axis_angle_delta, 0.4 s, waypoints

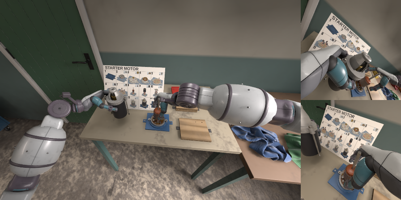R 641 3 115, -8 29 -95, 97 24 0, 76, tips 21 10 153, 34 105 155, 9 107 155. L 628 234 180, 3 -95 -30, -100 -5 8, 77, tips 13 -11 153, 32 -106 155, 8 -110 155. Base. Camera 208 8 610, 72 7 -69, 9 -100 0

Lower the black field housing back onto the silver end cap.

right position: -0.1 0.0 0.5; rotation: 0.20 -0.97 -0.11 0.1; gripper: 7.6; thumb: 0.0 0.0 0.0; index: 0.0 0.1 0.0; middle: 0.0 -0.1 0.0
left position: -0.1 0.1 0.8; rotation: 0.73 -0.68 0.01 0.2; gripper: 6.2; thumb: 1.2 -4.6 -0.8; index: -0.1 2.4 -0.2; middle: 0.0 2.6 -0.5
base: 0.0 0.0 0.0
